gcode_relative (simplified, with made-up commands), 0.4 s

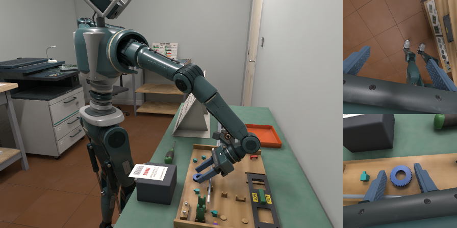R 78 -624 29, -60 51 -62, 65 76 0, 54. L 367 327 270, 0 0 -100, 0 -100 0, 110. Base. Camera -447 -1125 532, 58 73 -35, 78 -62 -1

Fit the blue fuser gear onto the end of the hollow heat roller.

T1 G91 G1 X0.6 Y0.1 Z-2.9 A0.2 B0.1 C0.0 S13.9
